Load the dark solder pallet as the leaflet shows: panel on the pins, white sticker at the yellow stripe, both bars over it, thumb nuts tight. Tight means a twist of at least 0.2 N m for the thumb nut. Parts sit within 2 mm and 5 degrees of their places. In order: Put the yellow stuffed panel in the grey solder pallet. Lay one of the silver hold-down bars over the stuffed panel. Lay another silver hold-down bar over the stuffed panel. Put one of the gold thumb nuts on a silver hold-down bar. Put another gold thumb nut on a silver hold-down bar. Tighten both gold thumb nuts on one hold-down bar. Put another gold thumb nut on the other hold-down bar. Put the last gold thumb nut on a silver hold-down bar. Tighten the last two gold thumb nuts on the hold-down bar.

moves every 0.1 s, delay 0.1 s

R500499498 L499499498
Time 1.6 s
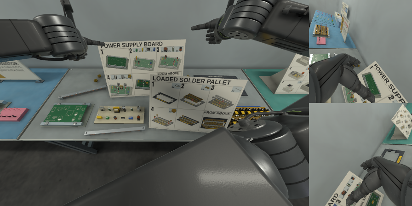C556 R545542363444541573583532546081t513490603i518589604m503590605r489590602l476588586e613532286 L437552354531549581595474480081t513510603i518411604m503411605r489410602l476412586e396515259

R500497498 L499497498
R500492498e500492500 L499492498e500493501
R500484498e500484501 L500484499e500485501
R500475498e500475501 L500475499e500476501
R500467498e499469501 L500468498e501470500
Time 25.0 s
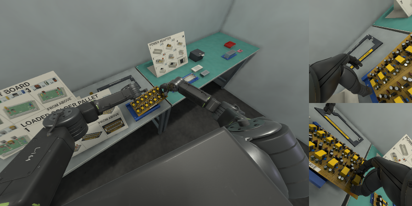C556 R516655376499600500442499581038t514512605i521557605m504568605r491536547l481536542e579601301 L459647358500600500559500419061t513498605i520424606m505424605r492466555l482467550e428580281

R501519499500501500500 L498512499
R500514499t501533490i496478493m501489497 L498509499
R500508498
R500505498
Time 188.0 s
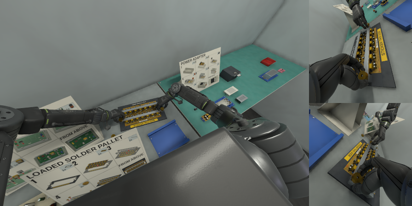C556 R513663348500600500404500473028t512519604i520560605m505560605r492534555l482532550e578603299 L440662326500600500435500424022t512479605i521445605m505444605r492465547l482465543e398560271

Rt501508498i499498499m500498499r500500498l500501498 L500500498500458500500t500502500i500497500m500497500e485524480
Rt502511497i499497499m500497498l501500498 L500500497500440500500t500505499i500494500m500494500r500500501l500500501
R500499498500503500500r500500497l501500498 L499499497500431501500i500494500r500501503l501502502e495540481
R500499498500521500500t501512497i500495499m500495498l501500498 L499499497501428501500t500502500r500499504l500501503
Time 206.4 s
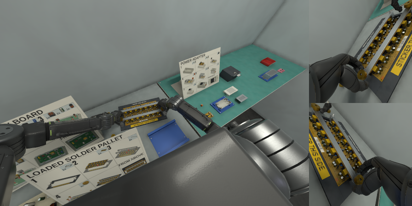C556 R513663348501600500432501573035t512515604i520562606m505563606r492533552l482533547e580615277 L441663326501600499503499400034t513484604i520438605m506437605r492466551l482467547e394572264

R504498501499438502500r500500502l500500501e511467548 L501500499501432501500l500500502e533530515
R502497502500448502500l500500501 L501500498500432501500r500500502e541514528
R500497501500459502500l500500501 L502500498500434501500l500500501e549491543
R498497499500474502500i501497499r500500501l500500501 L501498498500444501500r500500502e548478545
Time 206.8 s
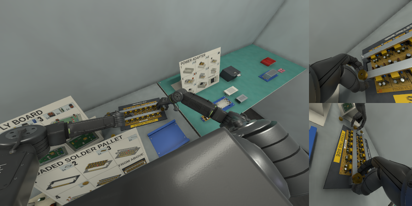C556 R513663348501600500402501519036t513515604i519565606m505563606r492533554l482533548e586604291 L440663326501600500568499427034t513484604i520438605m506437605r492466553l482467549e402581266

Ri501497499l500500501 L499497500500457502500e540474537
Rl501500501 L498496501500473502500
Rr500501501l501500502 Lr500500501
Ri500501500
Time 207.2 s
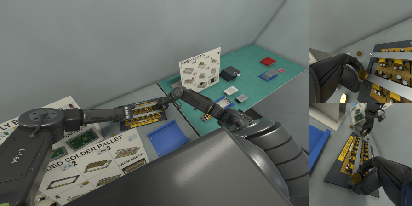C556 R513663348500600500400500503034t513515604i520562605m505563606r492533555l482533549e584602295 L440663326500600500592500462034t513484604i520438605m506437605r492466555l482467550e414575278

hold
hold
hold
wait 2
L499500498
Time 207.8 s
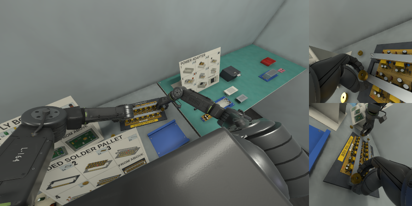C556 R513662348500600500400500503035t513515604i520563605m505563606r492534556l482533550e584602295 L440662326500600500594500466034t513484604i520438605m506437605r492466555l482467550e416574279

hold
hold
R501499496 L499500500
R502499493t500503500i500498500m501496499 Lt500498500i499503500m500503500
R502499493500501500500t500508500i500493500m501491499 L499500501t500492500i499508500m500509500
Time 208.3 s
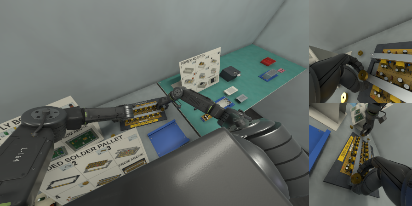C556 R513662348500600500400500503034t513516604i520563605m505563606r492534556l482533550e584602295 L440663326500600500594500466034t513484604i520438605m506437605r492466555l482467550e416574279

Rt500507500i500494501m500494500 L499499500501501500500t500496500i500504500m500504500
Rt500505499i500498500m500498499r500500499l500500499 Lt500494499i500503499m499502499r500500499
Rt501510497i499497499m499497498r500500497l500500498 Lt501489498i499505499m499504498r500500497l501499498
Rt501511497m500496498 Lt501484495i499508498m499507497
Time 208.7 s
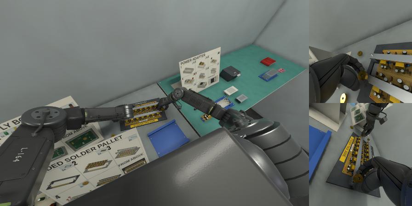C556 R514662347500600500400500504023t512521604i520557605m505556605r492534555l482533550e585602294 L440663327500600500594500466023t513478604i520443605m505443605r492466555l482467550e416574279

Rt501505499i500499500m500499500l501500498 L499499499500503500500e500496501
Rt501506499m500498500r500500498l501500498 L499499498500519500500t502484496i499508498m500507498r500500498l500500498e492489500
Rt501508498i500498499m500497499r500500498 L499499498500538500500r500500498e479487493
Rt501509498i499497499m500496499r500500498l500500498 L499499497500554500500t501485496r500500498l500500498
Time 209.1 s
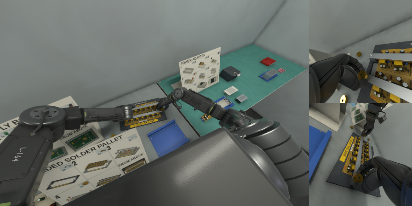C556 R513663346499600500400499504021t513523604i520557605m505556605r492534552l483533547e585602294 L440663327499600500590501457019t513476604i520445605m505444604r492466552l482466547e415574279

Rt501511498i499495499m500494499r500500498l500500498 L500499497500562499500r500500498l500500498e459494476
Rt501511497r500500498 L500499497500565499500e455502467
Rt501512497i500495499m500494498r500500498l500500498 L499499497500564499500t495486495r500500498l500499498e456504464
Rt501513497i500495499r500500498 L499499497501555500500
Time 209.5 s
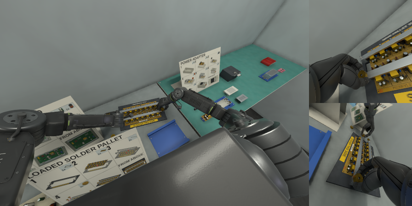C556 R513662346500600500400500504020t512523604i519556605m505555605r492534550l482533545e585602294 L440662326500600499548499412017t518475604i519445605m504445604r492466550l482466545e405570274

Rt501514496i500494499m500494498r500501498 L499499498501542500500t492487495r500499498e478498480
Rt501516495m500493497l500501499 L499499499501526500500
Ri499493498 Lt490488496i500509497l500499499
Rt501517495i498492498m499492497r499501499
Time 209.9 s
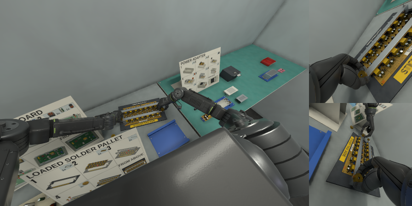C556 R514663346499600500400499504019t513523604i520556605m506555605r492535548l482534544e585602294 L440663326499600500506500400017t519474604i520445605m504445604r492465548l482465543e396571266

Rl500501499 Lt488488496r500499499
Li499506499
hold
Lt494491498i499504499m501505499
L499499499500502500500t497497499i500502499m500502499
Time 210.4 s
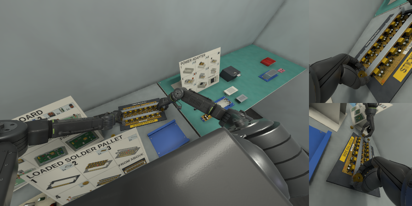C556 R514663346499600500400499504019t513524604i519556605m505554605r491535547l482535543e585602294 L440663327500600500504500400016t519474604i521446605m504445605r492464547l482465543e396571266

Lt500501500i500500499m500499500
Lt499502500i500499500
L500499499500499500500t498502500i500498500m500498500
L500499498500487500500t498503500i500498500m500498500
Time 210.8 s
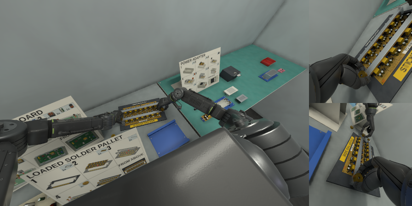C556 R514663347499600500400499504019t513524604i519556605m505555605r491535547l482535543e585602294 L440663327500600500503500400020t521476604i521444605m504443605r492464547l482465543e396571266

L501500498500472500500t497506500i500495500m500495500r500501501l500500501
L501500498500460500500t495507500i499495500m501495500r500501503l501502502e514519505
L501500498500455500500t495505500l501502505
L500499498501459500500t496502500m501499500r500501506l500501503
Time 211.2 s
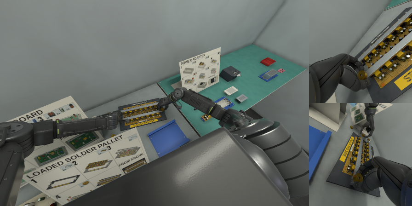C556 R514663347500600500400500504019t512524604i519556605m505555605r491535547l482535543e585602295 L440663326500600500530500405031t517482604i520439605m504438605r492465549l482466544e397574266

L500499499500466500500i500499500l500501502
L499499499500478501500t498500500l500500501
L500499499500488501500r500500502l500500501
Ll500500501
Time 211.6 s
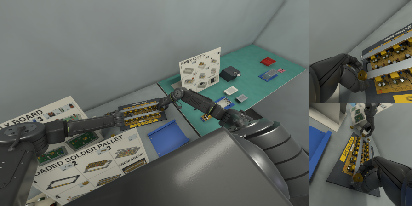C556 R514663347499600500400499504019t512524604i519556605m505555605r491535547l482535543e585602294 L440662327500600500561500421033t513484604i520438605m505438605r492466554l482467547e402579268

L500500499l500500501
Lr500500501l501501502
hold
Lt500498500i500501500m501502500
Lt500493500i500507500m501508500
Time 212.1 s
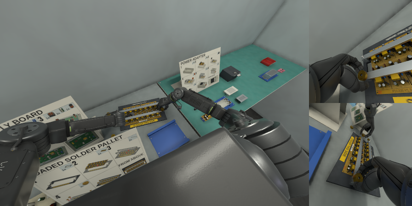C556 R514663347499600500400500504019t512524604i519556605m505555605r491535547l482535543e585602294 L440663327500600500563500422033t513484604i520438605m505438605r492466556l482468549e403580268

Rt500516495i499491497r500501500 L500499500500501500500t500489500i500511500m500511500
Lt500490500i500511500m500510500
Lt500496499i499499500m500501499r500500499
Lt502484494i498502498m500506496r500500498l500499499
